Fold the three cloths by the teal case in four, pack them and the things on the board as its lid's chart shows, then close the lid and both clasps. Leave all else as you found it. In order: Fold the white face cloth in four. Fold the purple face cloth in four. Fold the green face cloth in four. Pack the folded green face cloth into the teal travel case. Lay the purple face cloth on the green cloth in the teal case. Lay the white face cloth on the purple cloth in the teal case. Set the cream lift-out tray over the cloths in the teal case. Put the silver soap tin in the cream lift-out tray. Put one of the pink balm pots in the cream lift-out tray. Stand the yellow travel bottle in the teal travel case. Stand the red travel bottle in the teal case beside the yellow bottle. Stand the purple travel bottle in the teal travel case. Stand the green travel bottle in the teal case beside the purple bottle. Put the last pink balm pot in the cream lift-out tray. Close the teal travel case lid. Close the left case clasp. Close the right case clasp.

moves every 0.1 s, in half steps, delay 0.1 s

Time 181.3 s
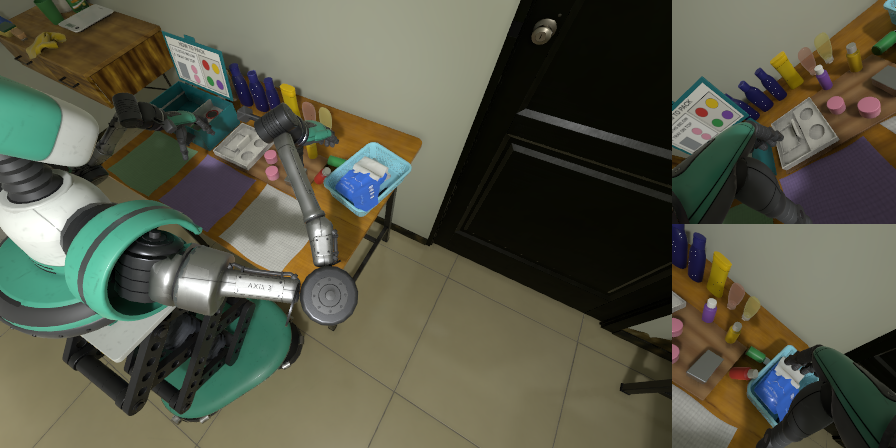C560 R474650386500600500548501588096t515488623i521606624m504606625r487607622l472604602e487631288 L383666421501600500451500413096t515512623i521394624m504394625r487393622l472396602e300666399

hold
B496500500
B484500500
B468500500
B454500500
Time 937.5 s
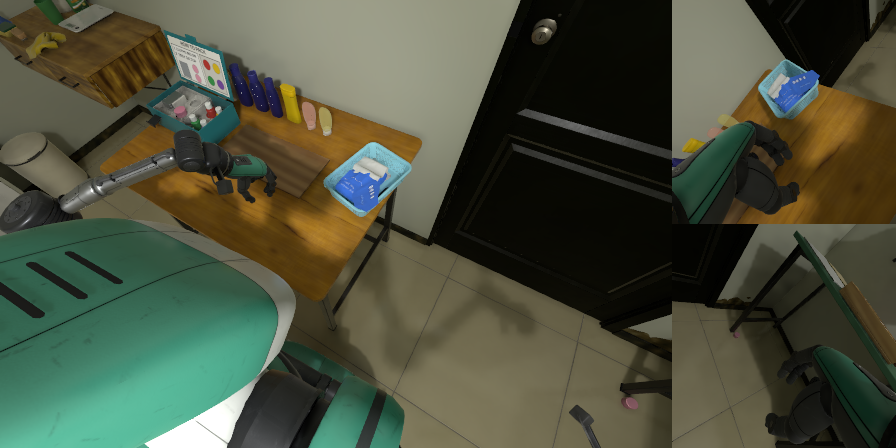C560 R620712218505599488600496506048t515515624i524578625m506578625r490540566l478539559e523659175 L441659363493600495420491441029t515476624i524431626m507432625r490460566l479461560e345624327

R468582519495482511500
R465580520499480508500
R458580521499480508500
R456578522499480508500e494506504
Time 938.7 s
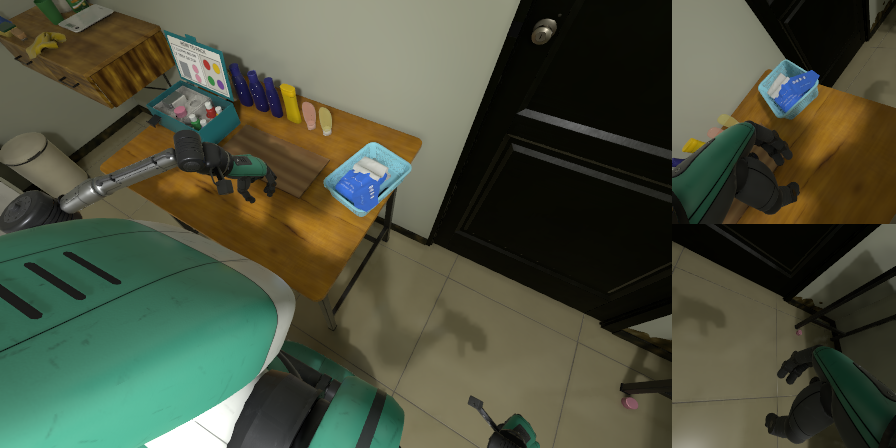C560 R591762232494598481587515546048t515515624i524578625m506578625r490540566l478539559e519666181 L441659363493600495420491441029t515476624i524431626m507432625r490460566l479461560e345623327

R442566525498482506500
R439564526499484506500
R437564525499486506500
R435562525499486506500
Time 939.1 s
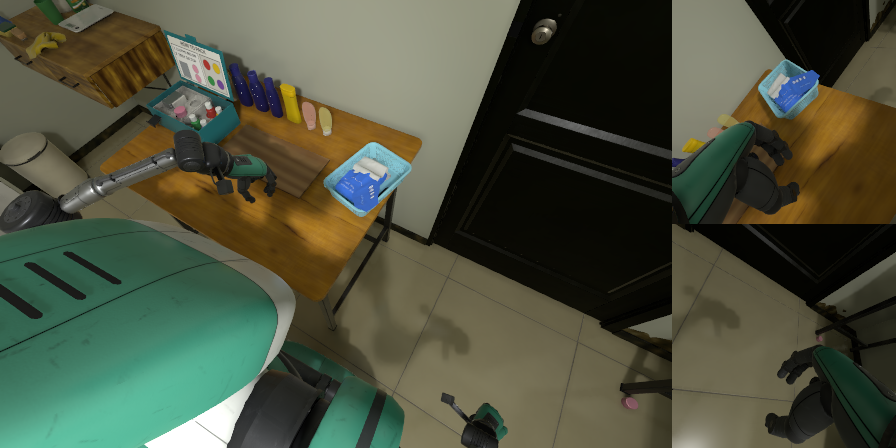C560 R578775237491597478580520557048t515515624i524578625m506578625r490540566l478539559e517671185 L441659363493600495420491441029t515476624i524431626m507432625r490460566l479461560e345623327

R432562523499486506500
R433558526499486506500
R431558525499486506500
R431554525500486504500
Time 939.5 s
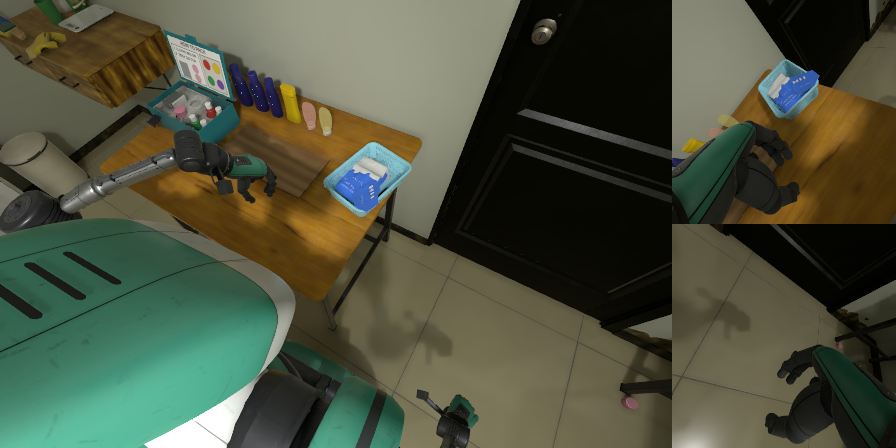C560 R564788242489597477573524564048t515515624i524578625m506578625r490540566l478539559e513676191 L441659363493600495420491441029t515476624i524431626m507432625r490460566l479461560e345623327

R441544521500488504500
R457532514500492504500
R477516508499496502500
hold
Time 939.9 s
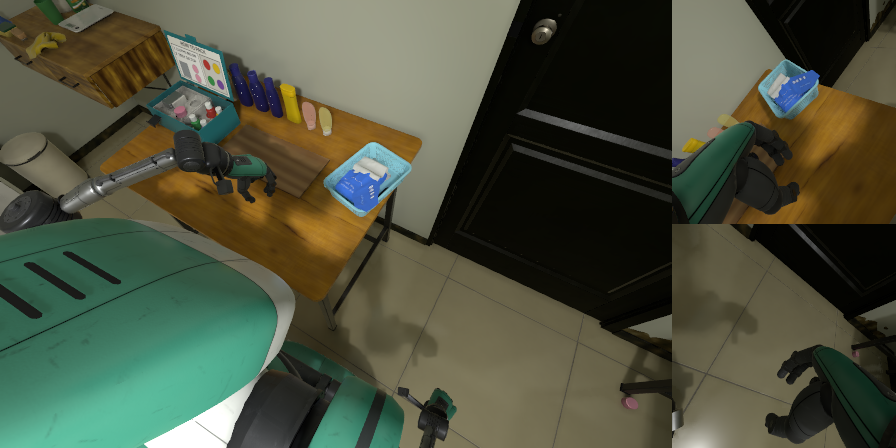C560 R553797246488596476567526569048t515515624i524578625m506578625r490540566l478539559e510679197 L441659363493600495420491441029t515476624i524431626m507432625r490460566l479461560e345623327

hold
hold
hold
R500500500 B500495500
B500486500
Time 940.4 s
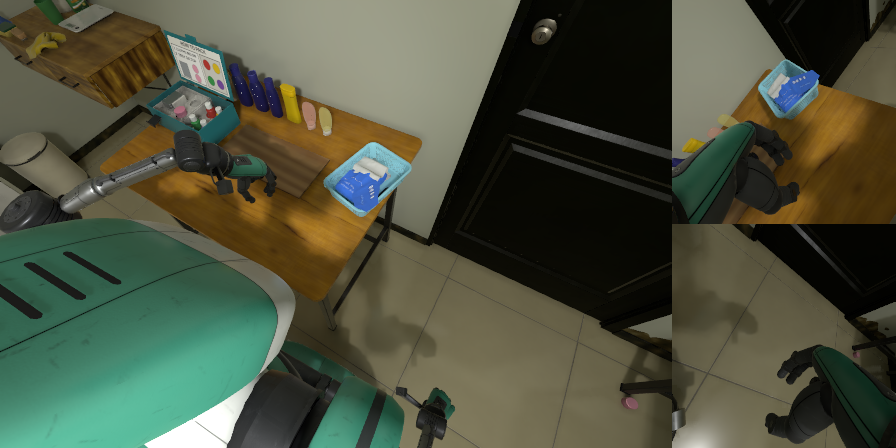C560 R552797246488596475567526570048t515515624i524578625m506578625r490540566l478539559e510680197 L441659363493600495420491441029t515476624i524431626m507432625r490460566l479461560e345623327

B500474500
B500464500
B500455500
B500449500
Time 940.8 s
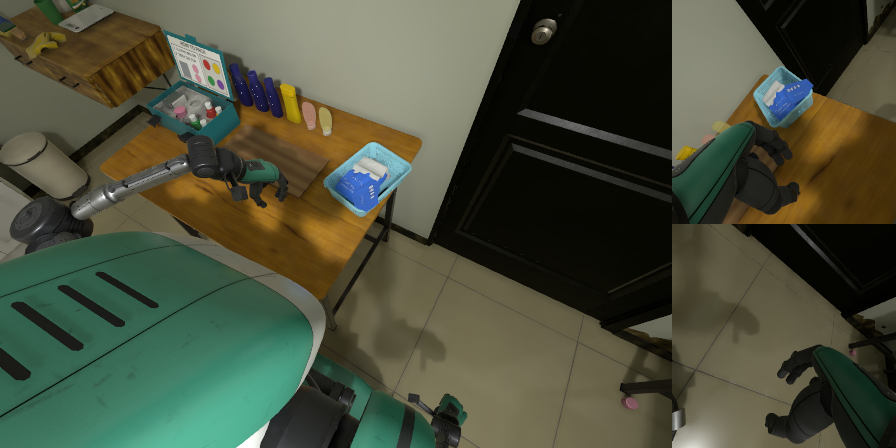C560 R563797240488596475567526570048t515515624i524578625m506578625r490540566l478539559e518680193 L451659358493600495420491441029t515476624i524431626m507432625r490460566l479461560e353623323

B500443500
B500440500
B500437500
B500437500
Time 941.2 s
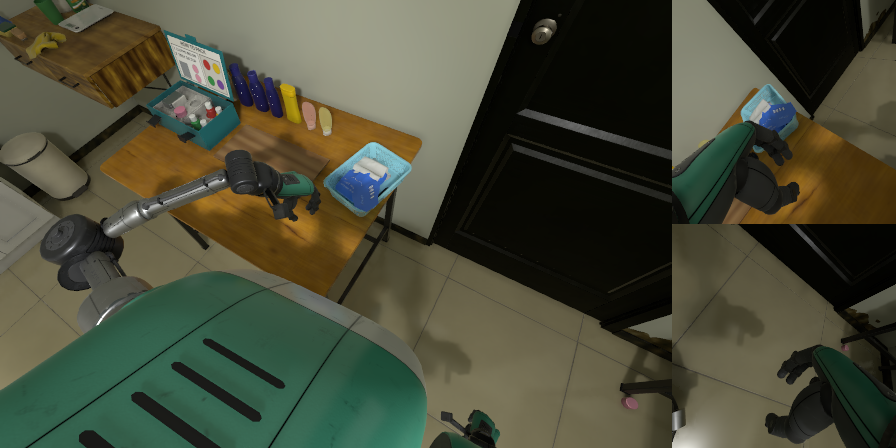C560 R584797229488596475567526570048t515515624i524578625m506578625r490540566l478539559e538680182 L472659347493600495420491441029t515476624i524431626m507432625r490460566l479461560e373623312

B500439500
B500443500
B500449500
B500456500
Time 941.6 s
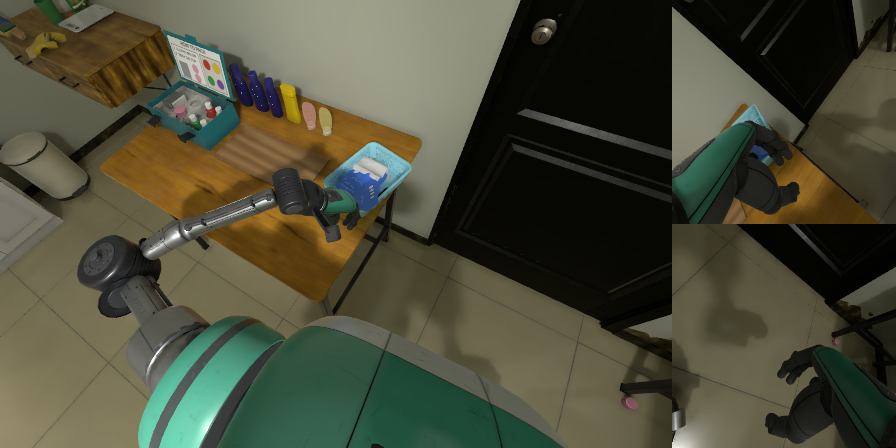C560 R608797216488596475567526570048t515515624i524578625m506578625r490540566l478539559e565680168 L497659334493600495420491441029t515476624i524431626m507432625r490460566l479461560e400623297

B500465500
B500475500
B500485500
B501494499
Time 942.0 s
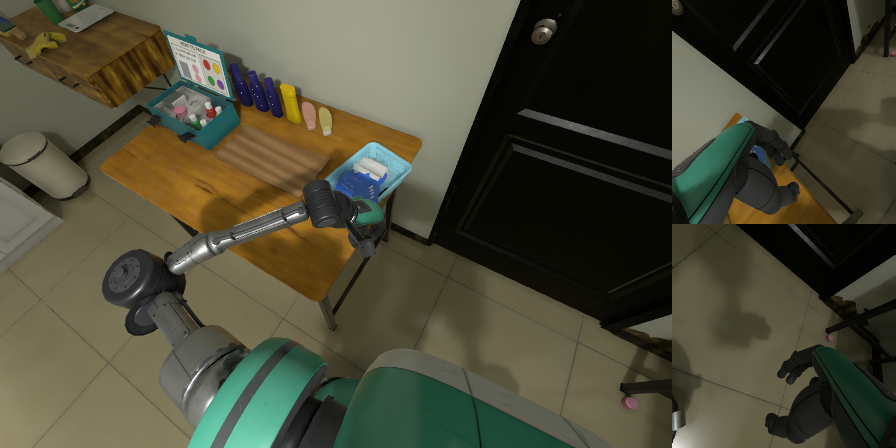C560 R618797211488596475567526570048t515515624i524578625m506578625r490540566l478539559e574680163 L507658328492600495420491441029t515476624i524431626m507432625r490460566l479461560e409624293

B504496499
B510492499
B516486499
B522480497
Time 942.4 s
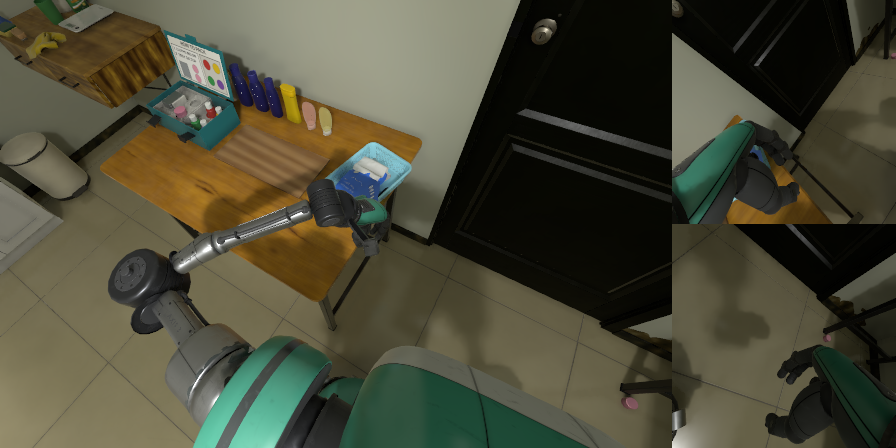C560 R622797212489596475567526569048t515515624i524578625m506578625r490540566l478539559e580680164 L511659330493600495420492441029t515476624i524431626m507432625r490460566l479461560e415623294

B527475496
B532471496
B536468496
B540465496
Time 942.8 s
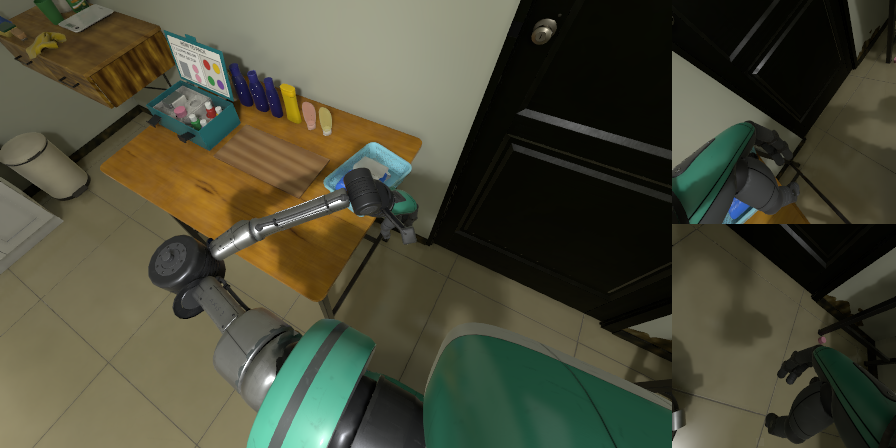C560 R639797217488596476568526569048t515515624i524578625m506578625r490540566l478539559e595680169 L529659336493600495419491442029t515476624i524431626m507432625r490460566l479461560e432623301

B543462495
B545460495
B546459495
B547458495
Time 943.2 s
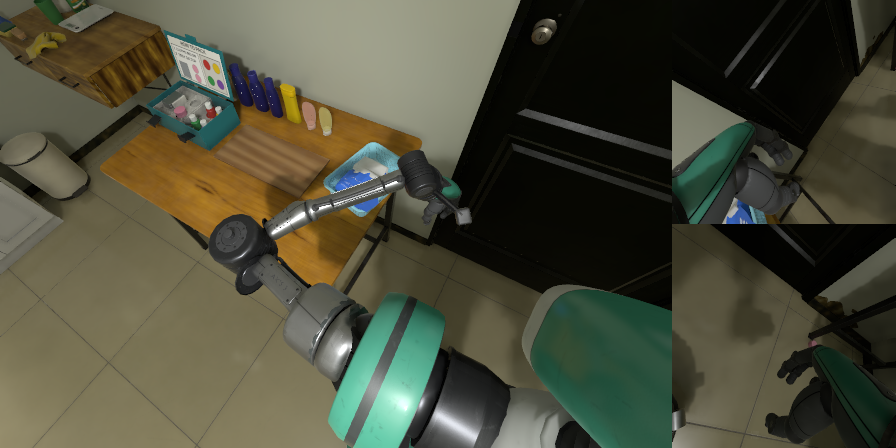C560 R659797222488596476569526568048t515515624i524578625m506578625r490540566l478539559e612680174 L551659343493600495418491443029t515476624i524431626m507432625r490460566l479461560e451623308

B547458494
B546459494
B544461495
B542463496
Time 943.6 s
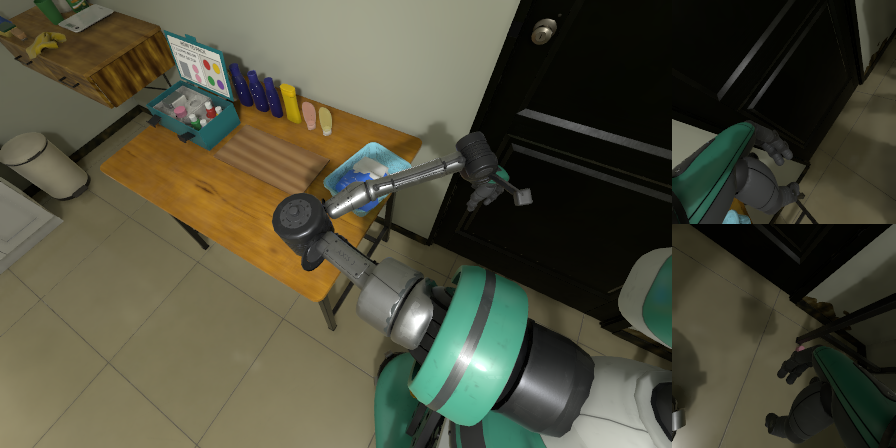C560 R684797229487596476570526567048t515515624i524578625m506578625r490540566l478539559e636680182 L578659351492600495417491444029t515476624i524431626m507432625r490460566l479461560e477623318

B538466496
B534470496
B529474496
B525478497
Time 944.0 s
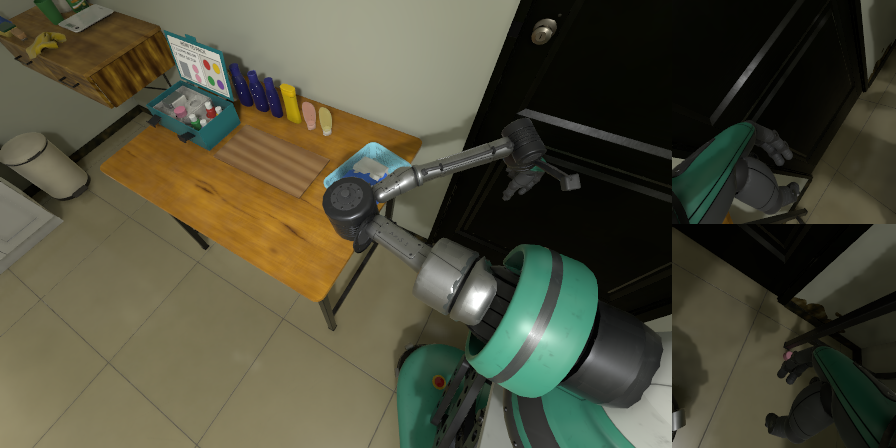C560 R704797234487596476571526566048t515515624i524578625m506578625r490540566l478539559e656680187 L599659357492600495417491445029t515476624i524431626m507432625r490460566l479461560e498624326

B519483498
B513489499
B507494499
hold
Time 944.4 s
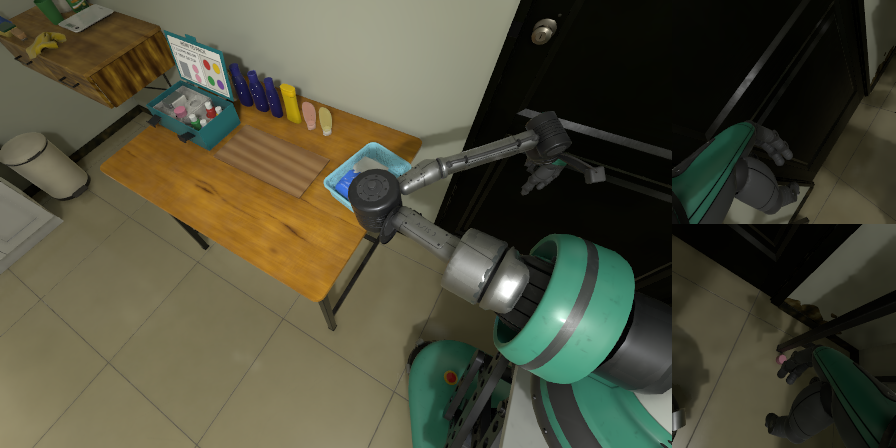C560 R713797236487596476571526565048t515515624i524578625m506578625r490540566l478539559e667680191 L609659360492600495416491446029t515476624i524431626m507432625r490460566l479461560e511624330

hold
hold
hold
hold
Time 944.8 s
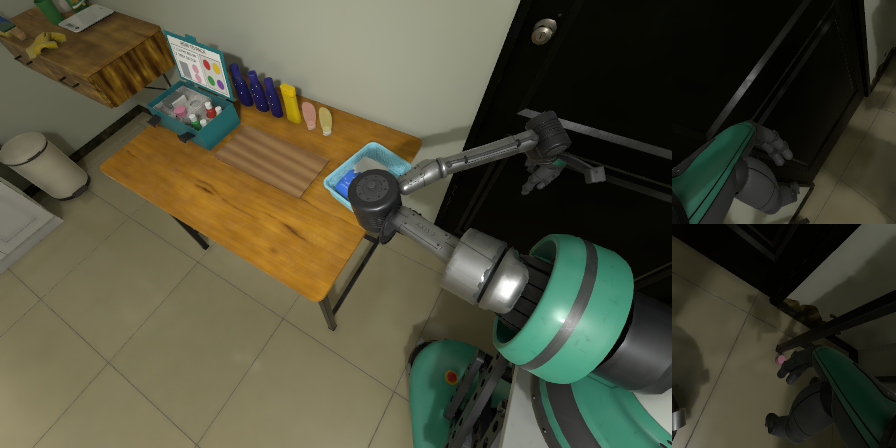C560 R713797236487596476571526565048t515515624i524578625m506578625r490540566l478539559e667680190 L609659360493600496416491446029t515476624i524431626m507432625r490460566l479461560e511623330

R500504500 L500504500
R499512497e497512501 L500514500e501516503
R497526497e496526498 L500528500e502530505
R496540494497500501500e497540497 L502542501497500501500e501542507
